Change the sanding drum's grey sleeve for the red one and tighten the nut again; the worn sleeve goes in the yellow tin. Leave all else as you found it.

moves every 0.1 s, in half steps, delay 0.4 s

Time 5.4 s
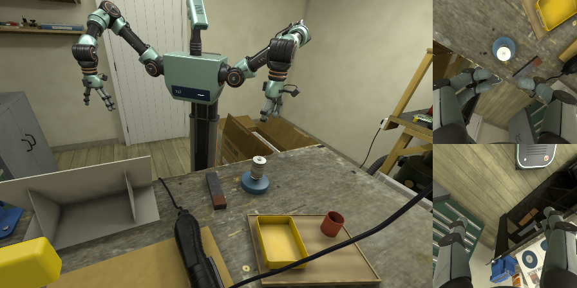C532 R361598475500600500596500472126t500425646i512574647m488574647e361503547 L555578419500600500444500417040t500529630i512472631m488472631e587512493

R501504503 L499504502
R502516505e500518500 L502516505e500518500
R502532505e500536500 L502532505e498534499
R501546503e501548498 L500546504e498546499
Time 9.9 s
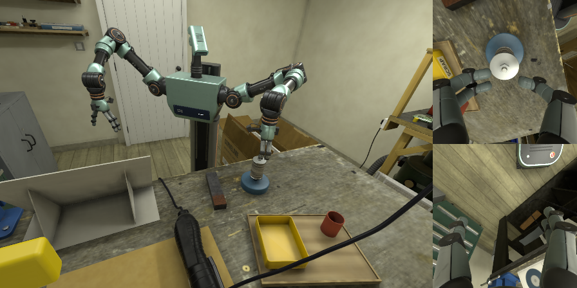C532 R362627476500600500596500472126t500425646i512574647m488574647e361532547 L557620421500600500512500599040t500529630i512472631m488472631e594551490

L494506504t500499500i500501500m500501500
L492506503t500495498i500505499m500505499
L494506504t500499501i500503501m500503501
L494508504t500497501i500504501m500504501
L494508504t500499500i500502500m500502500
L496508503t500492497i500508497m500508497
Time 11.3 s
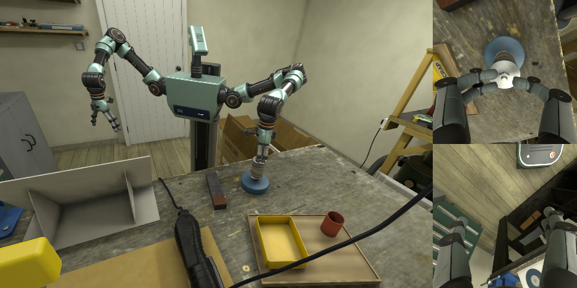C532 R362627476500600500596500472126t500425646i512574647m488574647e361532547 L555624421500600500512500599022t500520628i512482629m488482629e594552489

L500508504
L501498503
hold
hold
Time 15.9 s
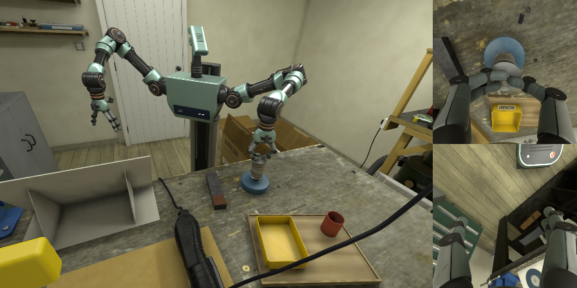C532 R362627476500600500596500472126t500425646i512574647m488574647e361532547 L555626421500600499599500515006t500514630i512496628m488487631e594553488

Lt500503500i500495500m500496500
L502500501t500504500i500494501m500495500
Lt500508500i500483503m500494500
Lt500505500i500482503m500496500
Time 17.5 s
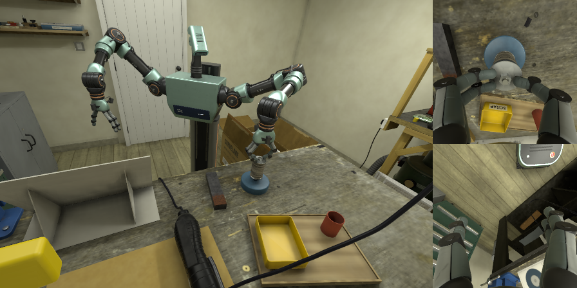C532 R362627476500600500596500472126t500425646i512574647m488574647e361532547 L555626421500600500597500523025t500522630i512479631m488479631e594553488

L501498503500608500500
L501498503500608500500
L499498502500610500500
L499498502500612500500
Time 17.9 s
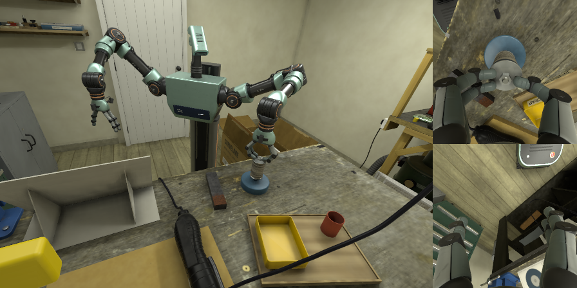C532 R362627476500600500596500472126t500425646i512574647m488574647e361532547 L555626420500600500580500440025t500522630i512480631m488479631e594553488

L499498502500612500500
L500498504500608500500
L500498504500610500500
L501500503500608500500
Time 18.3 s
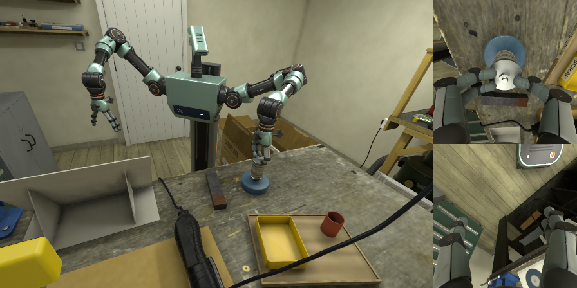C532 R362627476500600500596500472126t500425646i512574647m488574647e361532547 L554626420500600500515500401025t500522630i512480631m488479631e594553488

L499500502500608500500
L499498502500610500500
L498498504500610500500
L500498504500610500500
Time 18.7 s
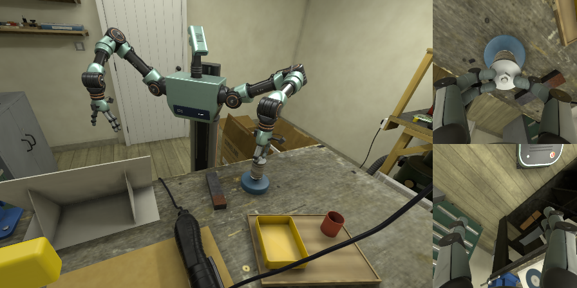C532 R362627476500600500596500472126t500425646i512574647m488574647e361532547 L554626421500600500442500418025t500522630i512480631m488479631e594553488

L501498503500610500500
L501498503500612500500
L501498503500610500500
L500498504500610500500
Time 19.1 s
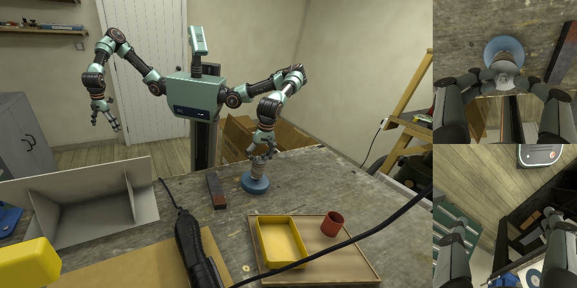C532 R362627476500600500596500472126t500425646i512574647m488574647e361532547 L554626421500600500402500482025t500522630i512480631m488479631e594552488

L501498503500610500500
L501500503500610500500
L501500503500606500500t500497500i500504500m500504500
L500498504500588500500t500495500i500505500m500506500
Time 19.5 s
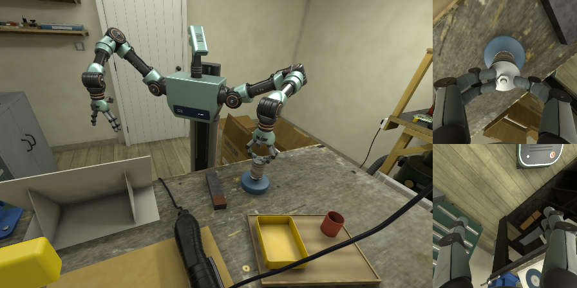C532 R362627476500600500596500472126t500425646i512574647m488574647e361532547 L554626421500600500417500556025t500522630i512480631m488479631e594553488

L501498503500566500500i500505500
L501498503500538500500t500497500i500505500m500506500
L501498503500516500500t500497500i500505500m500506500
Lt500502500i500505500m500506500
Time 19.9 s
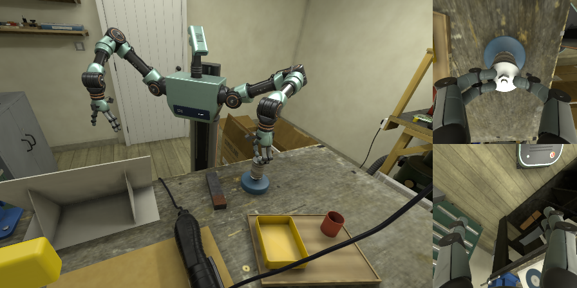C532 R362627476500600500596500472126t500425646i512574647m488574647e361532547 L554626421500600500479500598022t500520630i512481631m488481631e594553488

Li500505499m500501499
L501498503500496500500i500505500
L500498504500480500500t500499500i500501500m500502499
L500498504500458500500t500495498i500502498m500504498
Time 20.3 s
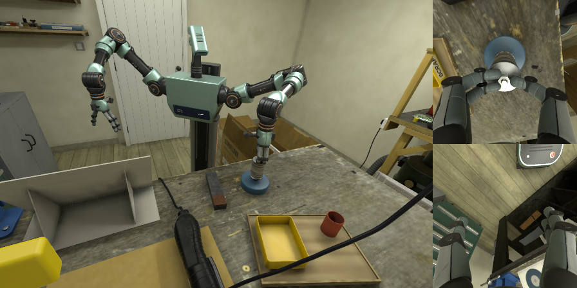C532 R362627476500600500596500472126t500425646i512574647m488574647e361532547 L554626421500600500503501600012t500516630i512487631m488487632e595553488

L500498504500428500500t500492496i500504497m500507497
L500498504500404500500t500492496i500505497m500509496
L500498504500392500500i500505497
L500498504500388500500i500506497m500510496
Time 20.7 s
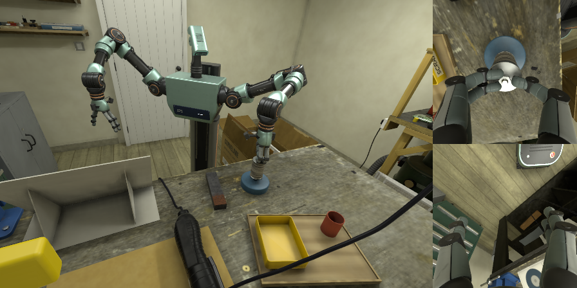C532 R362627476500600500596500472126t500425646i512574647m488574647e361532547 L554626421500600500494500600012t500518630i512490631m488488631e595553488

L500498504500388500500
L499498506500390500500m500510495
L497498505498388499500
L497498505498388499500
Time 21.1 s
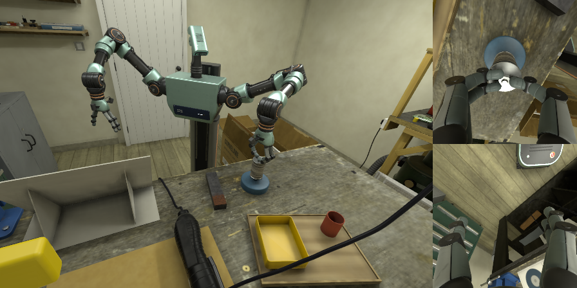C532 R362627476500600500596500472126t500425646i512574647m488574647e361532547 L554626420500600500433500574009t500515629i512490630m488487631e594553488

L497498505500388500500
L497498505500386500500
L497498505500390500500
L497498505500390500500
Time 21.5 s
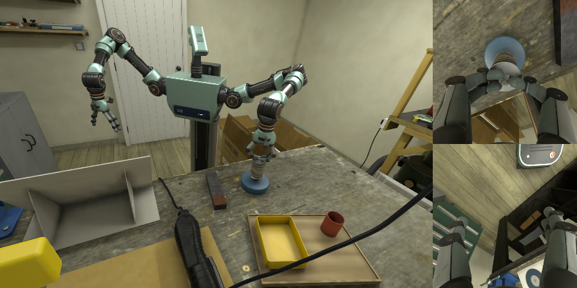C532 R362627476500600500596500472126t500425646i512574647m488574647e361532547 L555626420500600500400500506009t500515629i512491630m488488632e594553488

L496498505500390500500
L496498505498388499500
L496498505498390499500
L496498505500388500500
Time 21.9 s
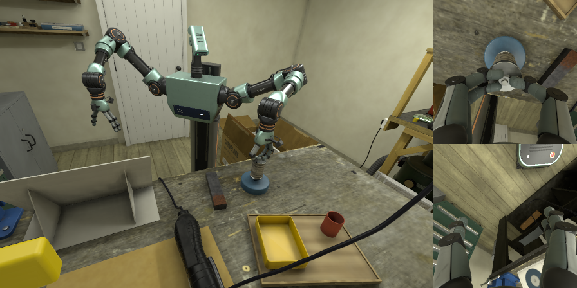C532 R362627476500600500596500473126t500425646i512574647m488574647e361532547 L555626420500600500420500440009t500515629i512491630m488488632e594552488

L496498503500388500500
L496498503500388500500
L496498503500390500500
L497498501500390500500
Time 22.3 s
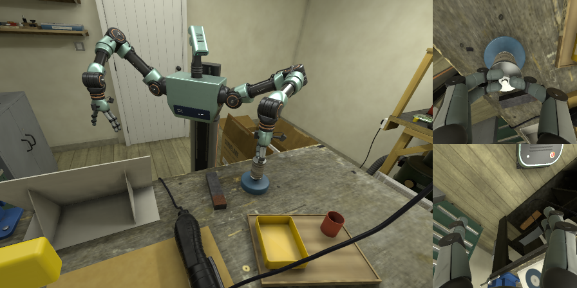C532 R362627476500600500596500473126t500425646i512574647m488574647e361532547 L555626420500600499494500400009t500515629i512491630m488488631e594553488

L497498501498386499500
L497498501498386499500
L497498501497388501500
L497498501499390502500
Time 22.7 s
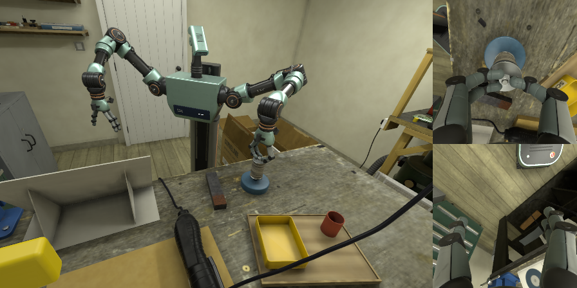C532 R362627476500600500596500472126t500425646i512574647m488574647e361532547 L555626421500600500566500425009t500516629i512491630m488489631e594553488

L499498502499388502500
L499498502500388500500t500494498i500504498m500507496
L499498502500408500500t500498499i500501499m500503498
L501498503500432500500t500501500i500499500m500499500
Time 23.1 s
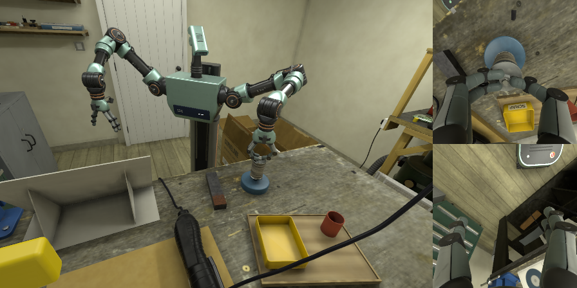C532 R362627476500600500596500472126t500425646i512574647m488574647e361532547 L555626421500600500600500494009t500516629i512491630m488489631e594553488

L501498503500460500500t500502500i500498500m500498500
Lt500503500i500496500m500497500
Lt500504500i500495500m500496500
Lt500506500i500490500m500491499
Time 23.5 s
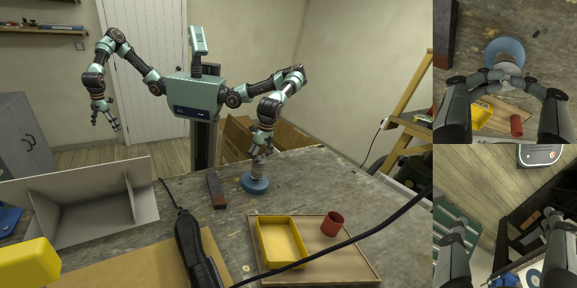C532 R362627476500600500596500472126t500425646i512574647m488574647e361532547 L554626421500600500580500560009t500516629i512492630m488489631e594553488

Lt500503500m500494499
Lt500501500
L501498503498502499500
L501498503498508499500
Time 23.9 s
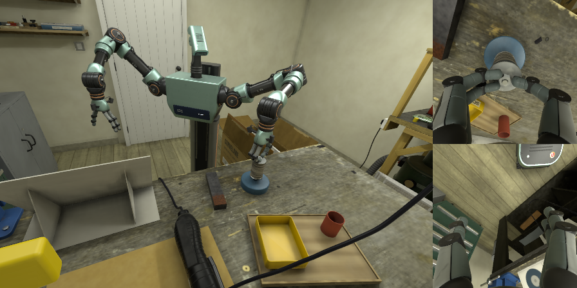C532 R362627476500600500596500472126t500425646i512574647m488574647e361532547 L555626421500600500572500569017t500520629i512487630m488484632e594553488

L501498503500520500500
L499498502500536500500
L499498502500556500500
L501498503500582500500
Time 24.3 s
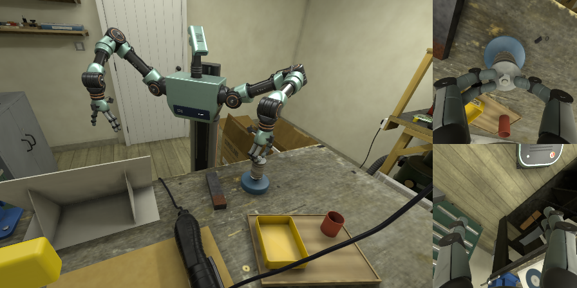C532 R362627476500600500596500472126t500425646i512574647m488574647e361532547 L555626421500600500573500568025t500522629i512480630m488479631e594553488

L501498503500600500500
L501498503500608500500
L499498502500610500500
L499498502500610500500
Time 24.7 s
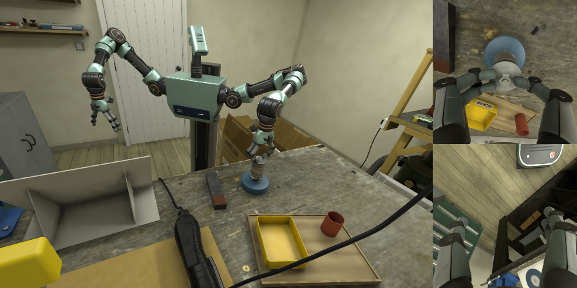C532 R362627476500600500596500472126t500425646i512574647m488574647e361532547 L555626421500600500588500548025t500522629i512480630m488479631e594553488

L499498502500608500500
L501500503500608500500
L501500503500610500500
L501498503500610500500
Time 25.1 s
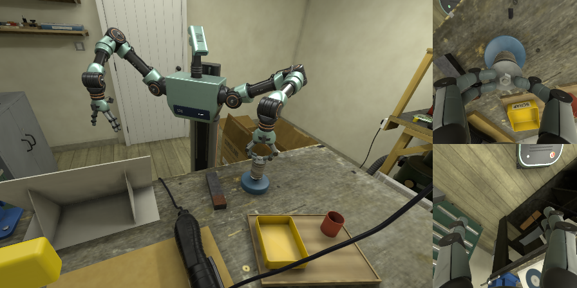C532 R362627476500600500596500472126t500425646i512574647m488574647e361532547 L555626421500600499595500468025t500522629i512480630m488479631e594553488

L499498502501610498500
L499498502501610498500
L499498502500608500500
L499498502500608500500
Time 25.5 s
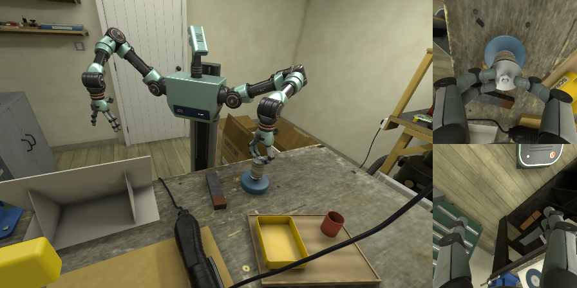C532 R362627476500600500596500472126t500425646i512574647m488574647e361532547 L555626420500600499545500411025t500522629i512480630m488479631e595554488

L501498503500610500500
L500498504500612500500
L500498504500610500500
L500498504500610500500
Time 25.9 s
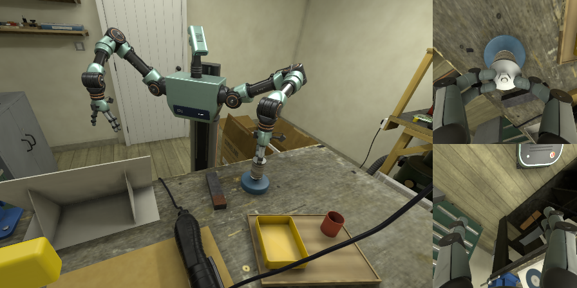C532 R362627476500600500596500472126t500425646i512574647m488574647e361532547 L554626420500600500470500404025t500522629i512480630m488479631e594552488

L499500502500608500500
L499500502502608501500
L501498503502612501500
L501498503500608500500
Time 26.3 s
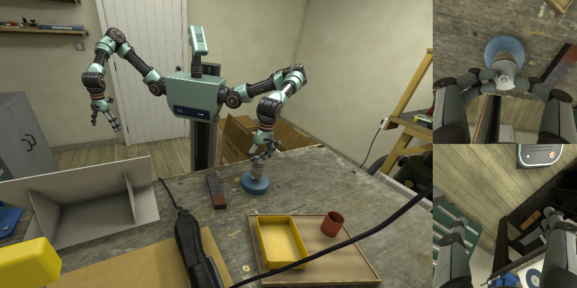C532 R362627476500600500596500472126t500425646i512574647m488574647e361532547 L554626421500600500411500454025t500522629i512480630m488479631e594553488

L500498504500610500500
L500498504500610500500
L501498503500608500500
L501498503500610500500
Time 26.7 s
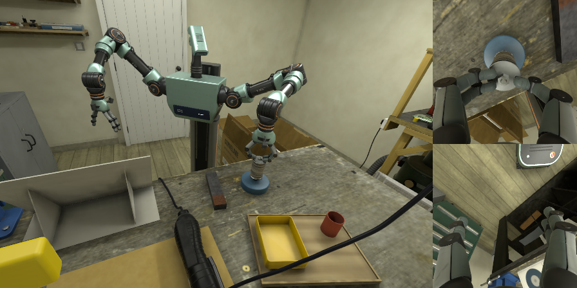C532 R362627476500600500596500472126t500425646i512574647m488574647e361532547 L554626421500600500402500519025t500522629i512480630m488479631e594552488

L501498503500600500500t500494500i500505500m500505500
L501498503500582500500
L501498503500558500500m500505500
L501498503500528500500t500497500i500505500m500505500
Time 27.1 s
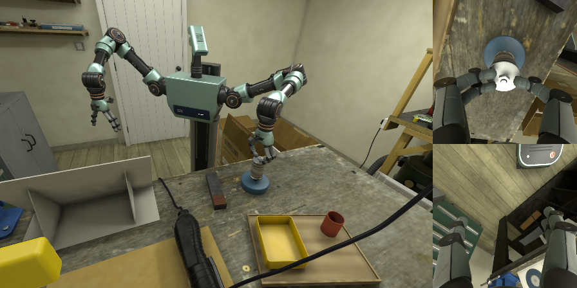C532 R362627476500600500596500472126t500425646i512574647m488574647e361532547 L554626421500600500452500588025t500522629i512480630m488479631e594553488

Lt500503500i500505500m500505500
Lt500503500i500505500m500505500
Li500505500m500501500
L500500504500490500500i500505500
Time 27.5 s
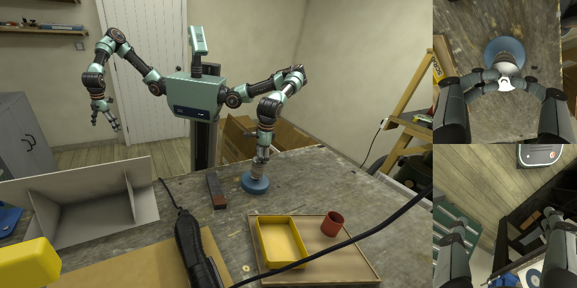C532 R362627476500600500596500472126t500425646i512574647m488574647e361532547 L554626421500600500502500600015t500517629i512484630m488484631e594553488

L500498504500472500500t500498500i500499500m500501499
L500498504500446500500t500496499i500501499m500503499
L500498504500418500500t500493497i500503497m500506497
L498498504499398502500t500492496i500506497m500508496
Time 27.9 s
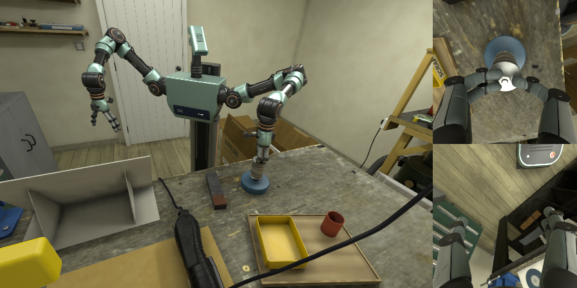C532 R362627476500600500596500472126t500425646i512574647m488574647e361532547 L555626420500600500503500600014t500519630i512490631m488488631e594553488

L498498504500390500500
L500498504498390499500t500494498i500506498m500508497
L500498504498388499500
L500498504500390500500
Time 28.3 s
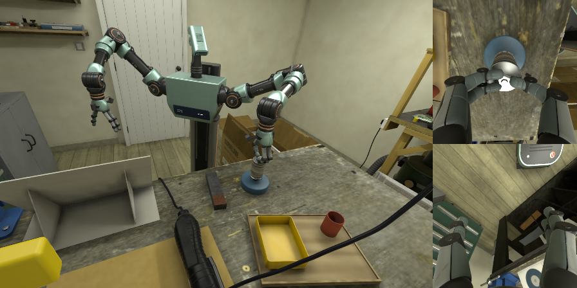C532 R362627476500600500596500472126t500425646i512574647m488574647e361532547 L554626421500600500459500591009t500515628i512491630m488488631e594553488

L500498504500388500500t500494497i500507497m500508496
L497498505500388500500
L497498505500390500500
L497498505500390500500
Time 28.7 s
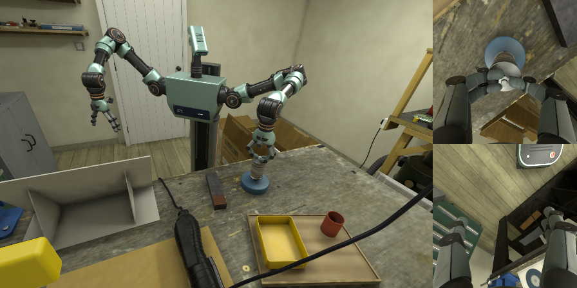C532 R362627476500600500596500472126t500425646i512574647m488574647e361532547 L554626420500600499411500545007t500514628i512491630m488489631e594553488

L497498505500388500500
L497498505498388499500
L497498505500388500500
L496498505500388500500
